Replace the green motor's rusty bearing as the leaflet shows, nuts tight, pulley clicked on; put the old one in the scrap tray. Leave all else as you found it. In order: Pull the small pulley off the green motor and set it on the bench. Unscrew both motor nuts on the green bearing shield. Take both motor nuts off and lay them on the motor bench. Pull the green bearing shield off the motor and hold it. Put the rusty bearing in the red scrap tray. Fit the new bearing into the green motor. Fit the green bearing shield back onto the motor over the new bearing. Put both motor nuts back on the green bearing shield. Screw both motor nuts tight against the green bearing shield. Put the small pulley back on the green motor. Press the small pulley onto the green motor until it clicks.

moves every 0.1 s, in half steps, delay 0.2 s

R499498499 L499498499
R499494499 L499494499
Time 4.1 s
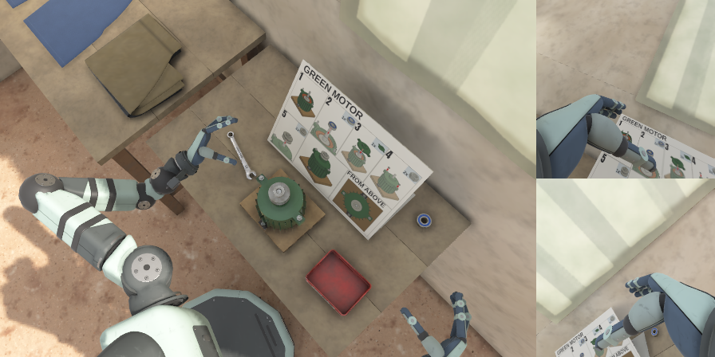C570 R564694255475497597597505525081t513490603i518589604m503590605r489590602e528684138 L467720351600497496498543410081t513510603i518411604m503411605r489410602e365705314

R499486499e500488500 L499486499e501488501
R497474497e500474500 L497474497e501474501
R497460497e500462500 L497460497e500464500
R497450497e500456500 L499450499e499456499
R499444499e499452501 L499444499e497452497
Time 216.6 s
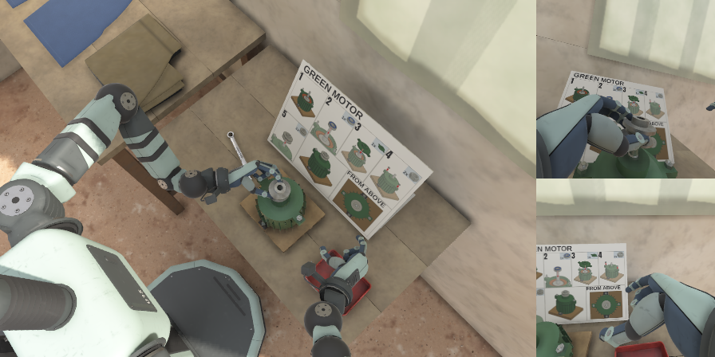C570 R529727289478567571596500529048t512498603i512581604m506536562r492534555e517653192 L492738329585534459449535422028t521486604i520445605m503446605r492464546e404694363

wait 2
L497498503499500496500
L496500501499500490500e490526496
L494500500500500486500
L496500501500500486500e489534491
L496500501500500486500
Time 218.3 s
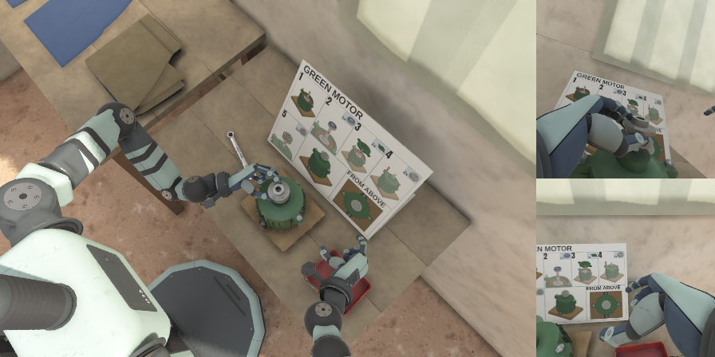C570 R529727289478567571596500529048t512498603i512581604m506536562r492534555e517653192 L491741329588522459453541422028t520485604i520445605m503445605r492464546e398708359

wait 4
L497504500
L497510500e493514496
L497512500e487520493
L497510500t497465488i498514495m501519490e489516494
L497506500t497487498i499505498m500507497
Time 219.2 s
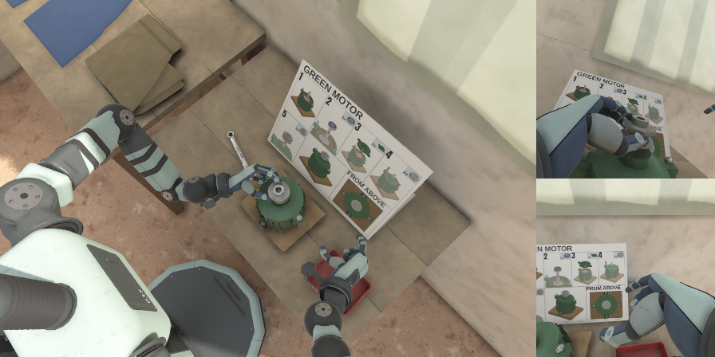C570 R529727289478567571596500529048t512498603i512581604m506536562r492534555e517653192 L491742329588522459453541422028t520485604i520445605m503445605r492464546e397710359

Lt500501500i500499500m499500500
Lm499499500
Li500499500m500498500
Lt500500499m500498500
Lt500502499i500497500m500496500
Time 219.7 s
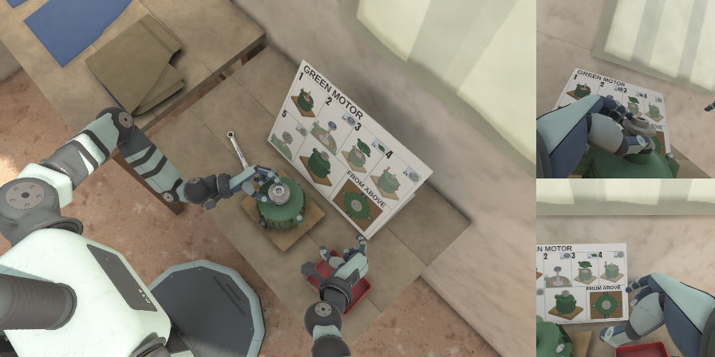C570 R529727289478567571596500529048t512498603i512581604m506536562r492534555e517653192 L491744329588522459453541422031t520488605i520443605m503445605r492464546e396712358

Lt498503500i500493500m500492500r500501502
Lt495504500i500490500m501487500r500502505
Lt493506500i500489500m502484499r500502506
Lt492509500i500489500m503485499r500502505
Lt492512499i499489500m501490500r500501504
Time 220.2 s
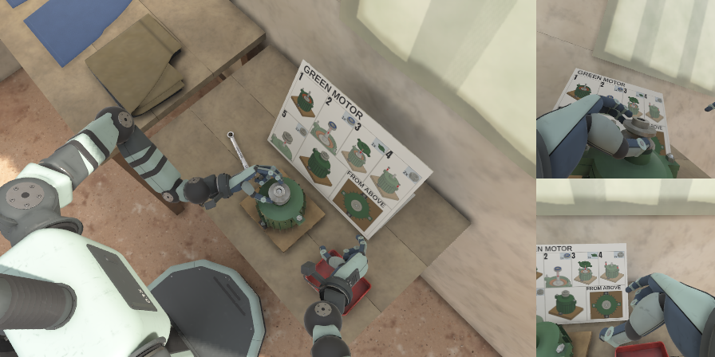C570 R529727289478567571596500529048t512498603i512581604m506536562r492534555e517653192 L491744329589522459454541422044t518491604i520435605m503434605r492465550e396712358

Lt492511499m500496501
Lt496505500
L494496500501500501500t501498501i500499500m500501500r500500501
L483488505503500511500t503496501
L473480512501500524500t503497500i500501500m500501500
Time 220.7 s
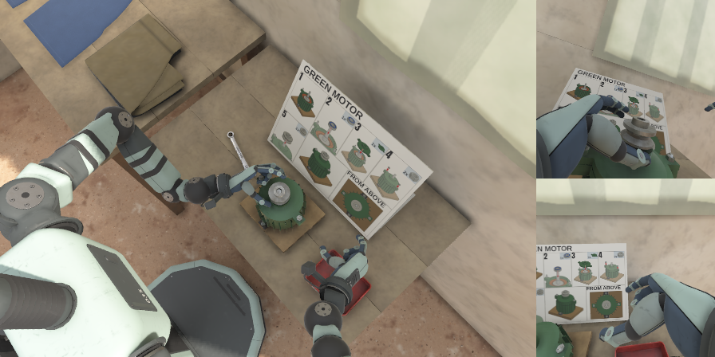C570 R529727289478567571596500529048t512498603i512581604m506536562r492534555e517653192 L491744329588522459453541422069t509504604i520422605m505422605r492467555e396712358

L479476512499502534500t502499500
L488478508500504541500t501493501i500504501m500504500r500500499
L497478503500504544500t500498500i500501500m500501500r500499500
L503480500500502541500t500499500
L504482499500502541500i500498500m500498500r500500501
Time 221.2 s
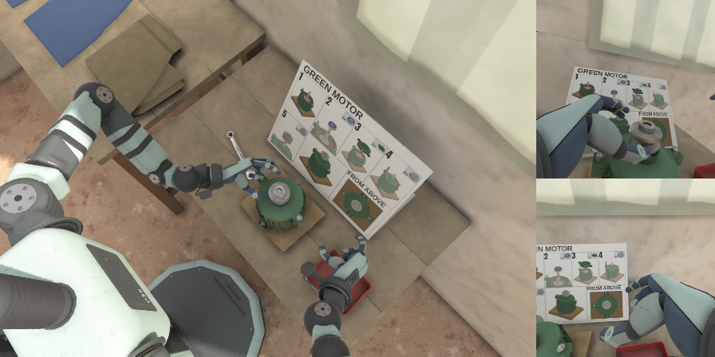C570 R529727289478567571596500529048t512498603i512581604m506536562r492534555e517653192 L487740332579545458443527422060t513497605i520425606m505425605r492467555e390697366

Re501502504 L506484500502504542500i500499500e515406505
L503486503502504542500
L501488504502502540500
L500492506502500526500
L500498503503498511500
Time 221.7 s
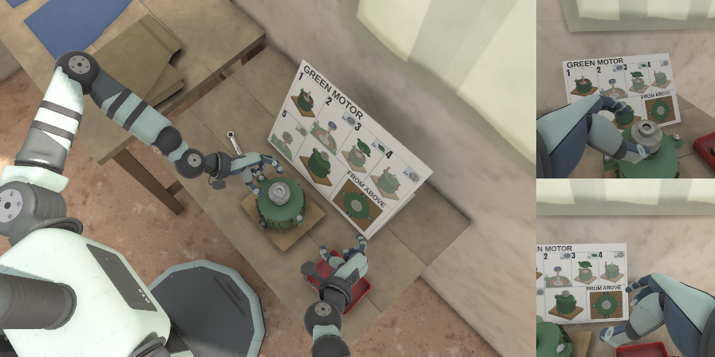C570 R529727289478567571596500529048t512498603i512581604m506536562r492534555e517653192 L488736332557570457436505423062t512498605i520424605m505423605r492466556e392673368

hold
L496500498
hold
hold
hold
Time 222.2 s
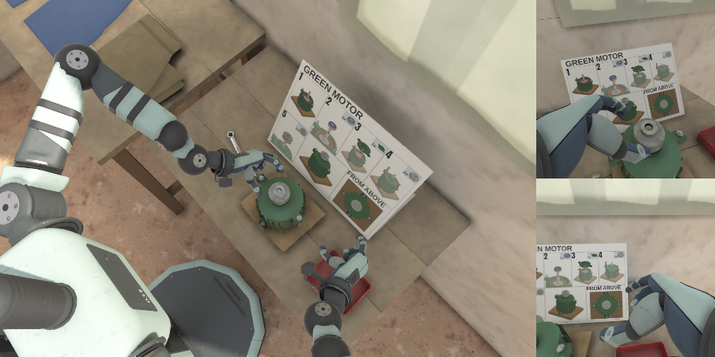C570 R529727289478567571596500529048t512498603i512581604m506536562r492534555e517653192 L489736333551575459437500422062t512498605i520424605m505423605r492466556e397666367

hold
L509514489
L517528481
L519528479
L514522486
L510516490500500500500
L507514490
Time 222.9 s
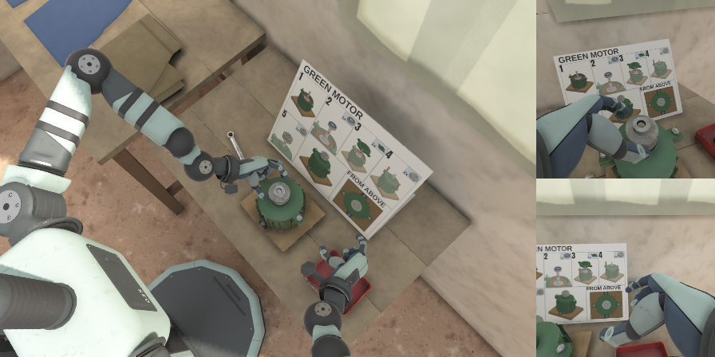C570 R529727289478567571596500529048t512498603i512581604m506536562r492534555e517653192 L492740330551575459437500423062t512498605i520424605m505423605r492466556e402669366

hold
L499502499
hold
Lt500497500i500503500m500503500
Lt500496500i500504500m500505500
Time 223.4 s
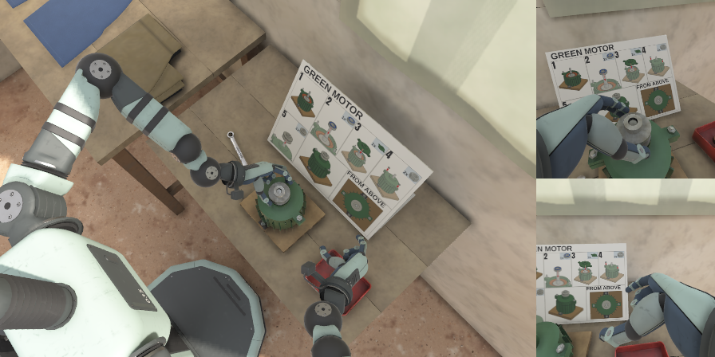C570 R529727289478567571596500529048t512498603i512581604m506536562r492534555e517653192 L494743328551575459437500423062t512498605i520424605m505423605r492466556e405671365

Lt500496500i500504500
Lt500496500i500504500m500505500
Lt500496500i500505500m500505500
Lt500501500m500505500
Li500505500m500505500
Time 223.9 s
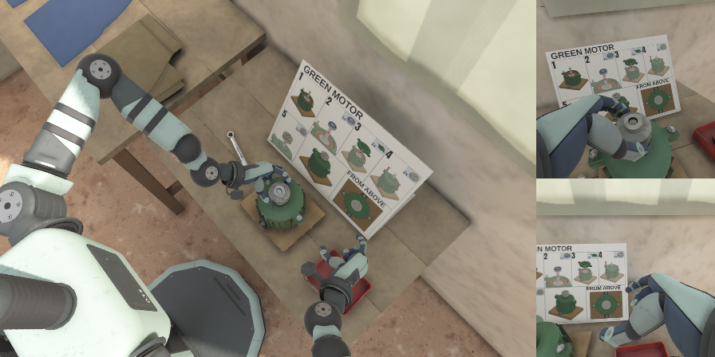C570 R529727289478567571596500529048t512498603i512581604m506536562r492534555e517653192 L494743328551575459437500423052t512494605i520429605m505429605r492466556e405671365

Li500499500m500505500
Li500499500m500505500
Lm500505500
Lt501491500i500505500m500503499r500500499
Lt502472496i499514498m500511496r500500498
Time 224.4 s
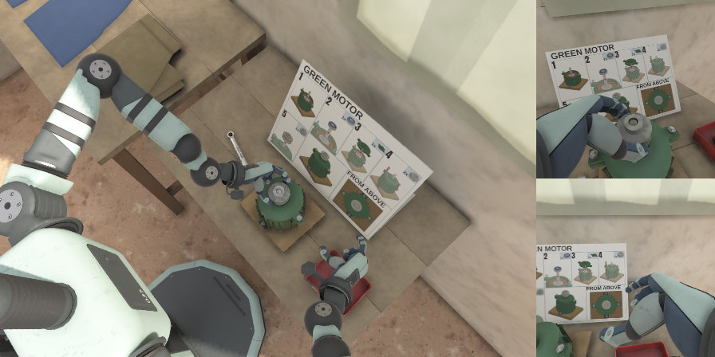C570 R529727289478567571596500529048t512498603i512581604m506536562r492534555e517653192 L494743328551575459437500423050t512495605i520431606m505435605r492466556e405671365

Lt504457488i498522495m500519492r500500497
Lt505457485i498523494m499522491
Lt506456484i498526493m499526490r500500498
Lt507458484m499527489r500500498
Lt508458484r500500498
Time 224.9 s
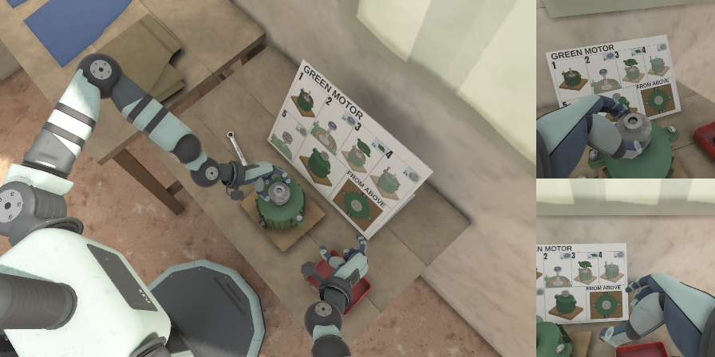C570 R529727289478567571596500529048t512498603i512581604m506536562r492534555e517653192 L494743328551575459437501423041t510488604i520433605m505436605r492466553e405671365

Li497527493r500500498
hold
Lt509458483r500500498
L499498499
L500506497
L500512497i495526492r500499498
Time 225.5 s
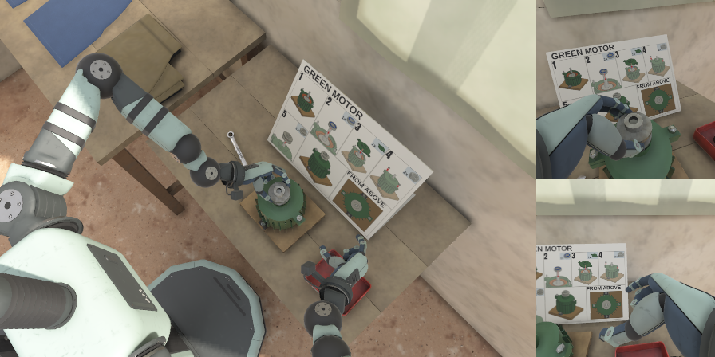C570 R529727289478567571596500529048t512498603i512581604m506536562r492534555e517653192 L494744328551576459437501423040t510488604i522434606m507436606r492466549e405671365

L499520496
L500526494t510457483
L500526494
Lt505456483i497524493m497524491r500499500
hold
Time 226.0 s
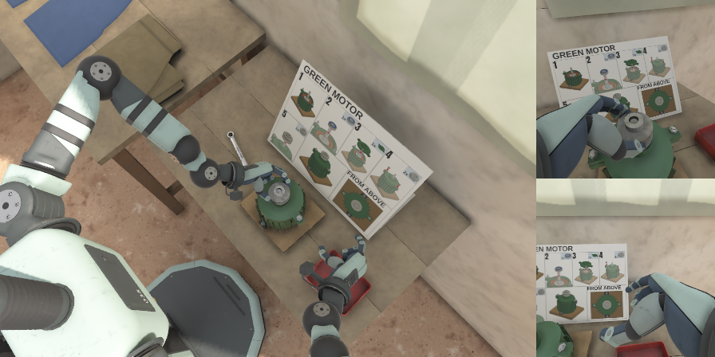C570 R528727289478567571596500529048t512498603i512581604m506536562r492534555e517653192 L494744329553575459437502422040t512489604i521435605m507438605r492465547e405672365

hold
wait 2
L497508497
L496494498
L496492498
hold
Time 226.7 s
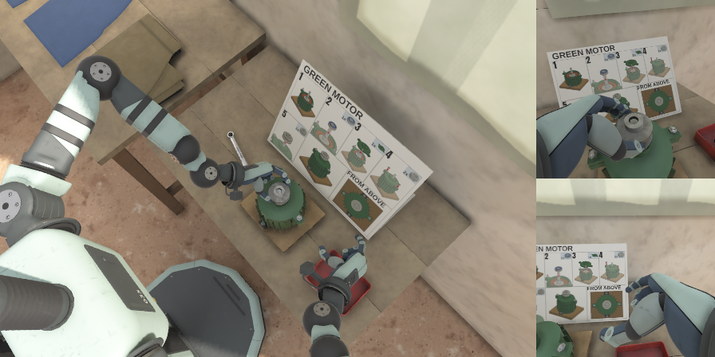C570 R528727289478567571596500529048t512498603i512581604m506536562r492534555e517653192 L494744328553574459437502422040t511489604i521435605m506437605r492464547e405672365

hold
hold
L496494498
L494492500t510457484i497525493m499525489
hold
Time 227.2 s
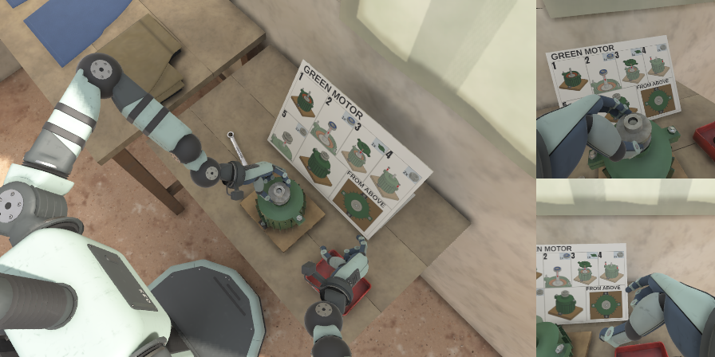C570 R529727289478567571596500529048t512498603i512581604m506536562r492534555e517653191 L494743328551575459437501423040t508488604i521434605m506437606r492464547e405671365

hold
hold
hold
L496488498
L496484498e496496501
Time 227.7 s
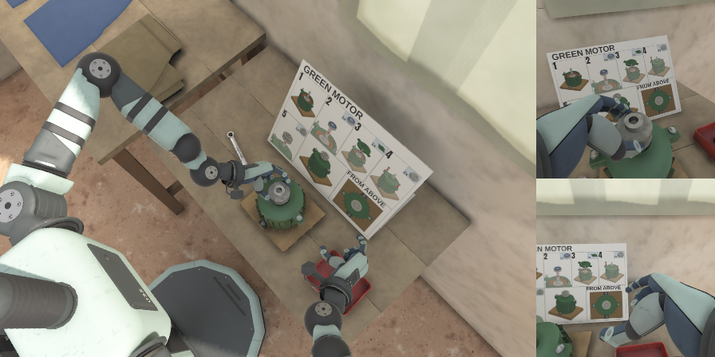C570 R529727289478567571596500529048t512498603i512581604m506536562r492534555e517653191 L494743328551575459437501423040t510488604i522434606m507437606r492464547e405670365

L497494497e493504501
L497512497t509457483i495526492
L499522496
L499530496
L500538494
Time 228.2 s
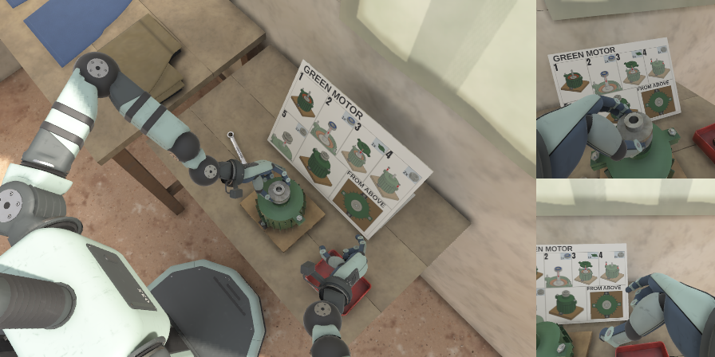C570 R528727289478567571596500529048t512498603i512581604m506536562r492534555e517653191 L494742329552575459437501422040t512489604i521434606m507437605r492464547e404671365

L502544493t503456483i497524493m497523491
L503540492
L500526492
hold
L502524490
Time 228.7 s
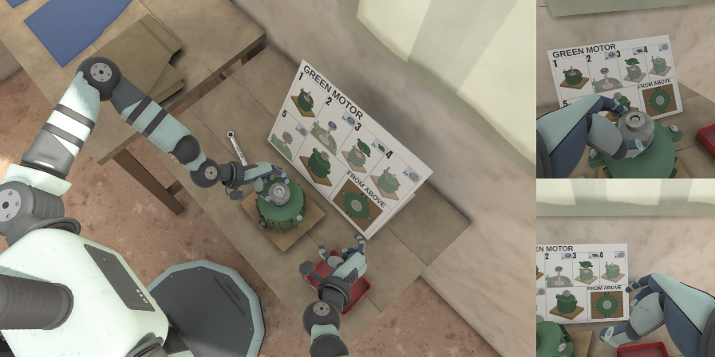C570 R528727289478567571596500529048t512498603i512581604m506536562r492534555e517653192 L494745329553574459437502422039t514489604i519438605m509437604r492464547e405674365

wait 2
L500508492
L499494493
L499492493
hold
L497494494
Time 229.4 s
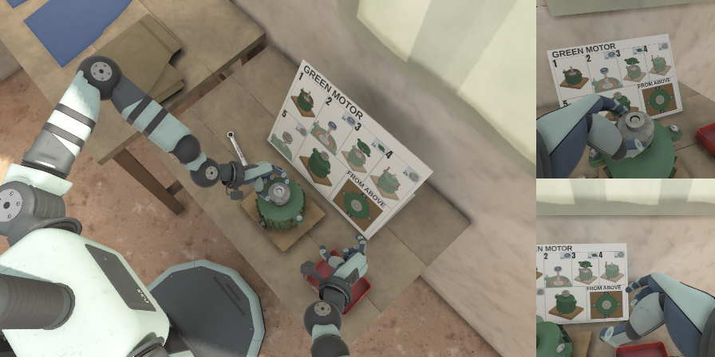C570 R529727289478567571596500529048t512498603i512581604m506536562r492534555e517653192 L494745329552575459437501422039t513489604i519438605m509437604r492464547e405673365

hold
Lt505466490i499517496m497519494
L499498496t502488499i500506499m499507499
Lt500501500i500501500m501500500
L499500496i500500499m500499500
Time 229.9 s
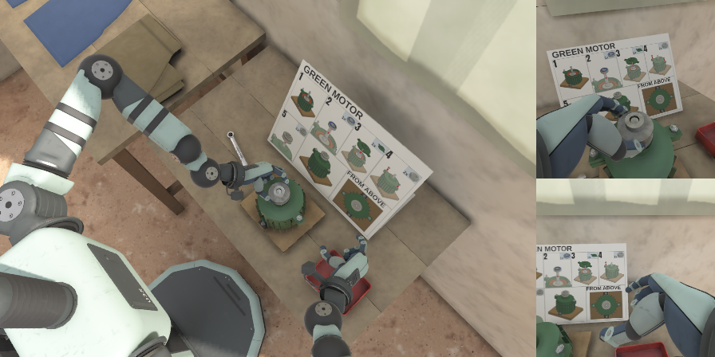C570 R529727289478567571596500529048t512498603i512581604m506536562r492534555e517653191 L494745329551576460437501422039t511488604i519437605m508437605r492464547e405672365

L496496498t501500500i500500499m500499500
L480474511t501500500i499500500m500499500
L464450526t501503500i500499500m501497500
L451436538499498499500t502505500i500496500m500494500r500501502
L445444544499496499500t501502500i501496500m499496500r500501504
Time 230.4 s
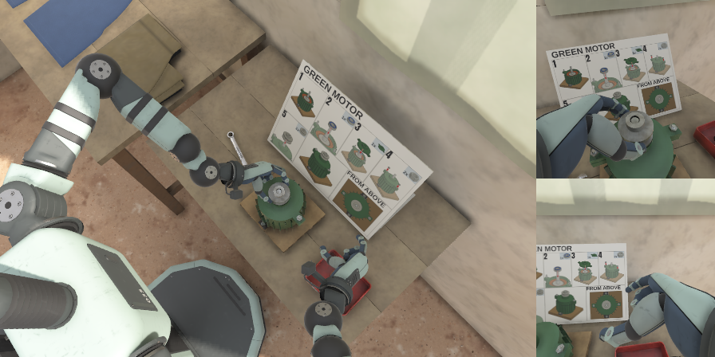C570 R529727289478567571596500529048t512498603i512581604m506536562r492534555e517653191 L493744329551576459437500423044t511491604i519433605m508435605r492464547e403671366

L441456557496490496500t501502500i501494500m499494500r500501505e404492512
L433466569495482491500t500504500i501493500m499492500r500501505
L428474578493478490500t500507500i500490500m498490500r500501504
L426478579493476490500t500509500i500490500m498489500
L425480580493474487500t500507500
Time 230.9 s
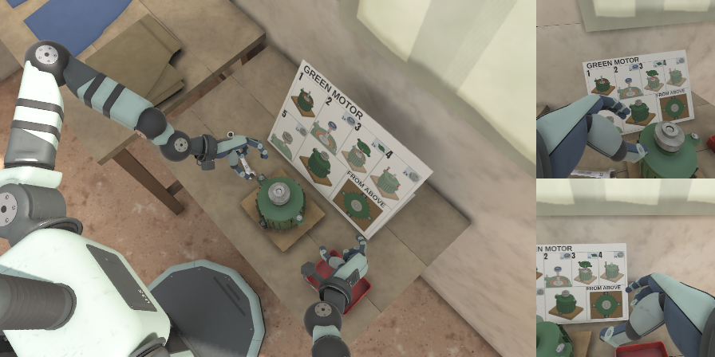C570 R529727289478567571596500529048t512498603i512581604m506536562r492534555e517653192 L478729343557572461443500418056t512495604i520426605m507427605r492466552e379665369

L430482572495476489500m499497500r500500501
L457490544496484493500
L484496515
hold
hold
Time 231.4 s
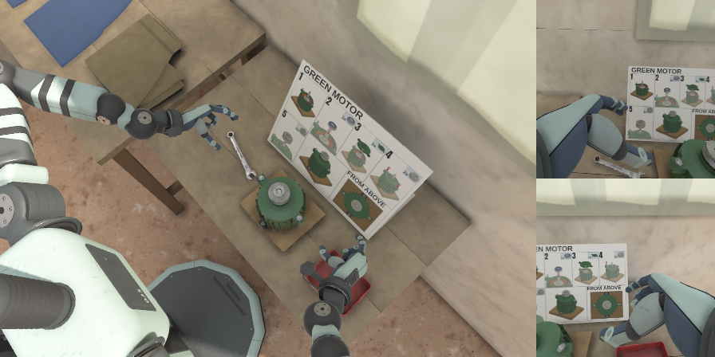C570 R528727289478567571596500529048t512498603i512581604m506536562r492534555e517653192 L461725362570564470461500408076t512505604i520416605m505416605r492467555e351671364

hold
hold
hold
hold
hold
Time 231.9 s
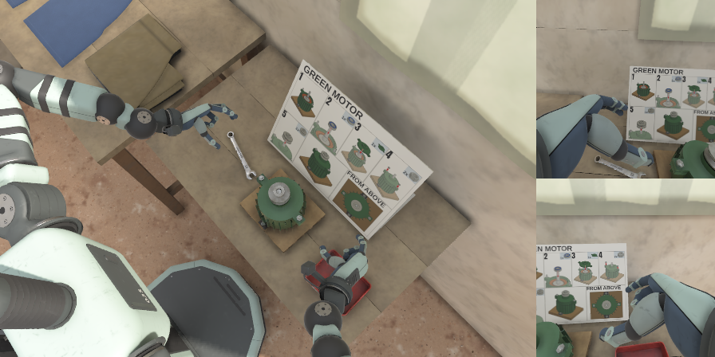C570 R529727289478567571596500529048t512498603i512581604m506536562r492534555e517653192 L461725362571564470461500408076t512505604i520416605m505417605r492467555e351671364

hold
hold
hold
hold
hold
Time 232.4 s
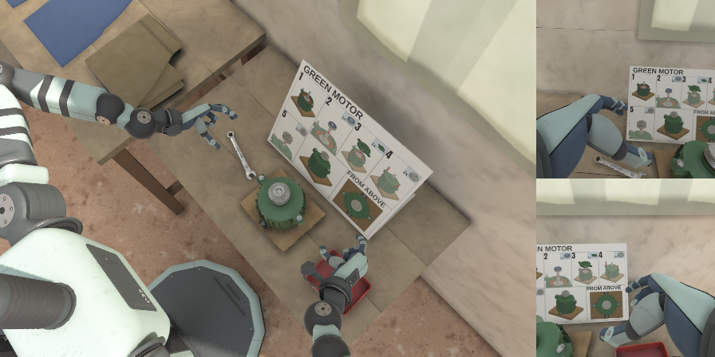C570 R529727289478567571596500529048t512498603i512581604m506536562r492534555e517653192 L461725362571564470461500408076t512505604i520416605m505417605r492467555e351671364

hold
hold
hold
hold
hold
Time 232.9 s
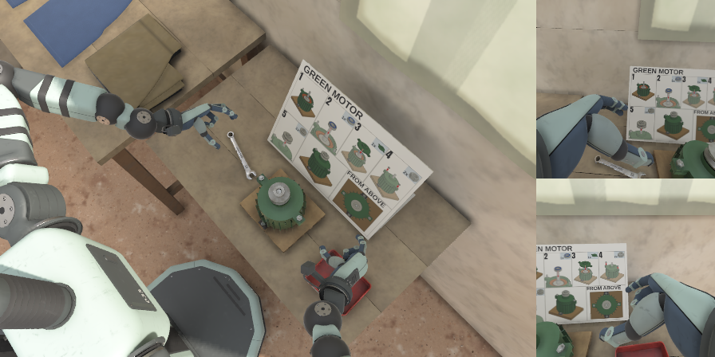C570 R529727289478567571596500529048t512498603i512581604m506536562r492534555e517653192 L461725362571564470461500408076t512505604i520416605m505417605r492467555e351671364

done
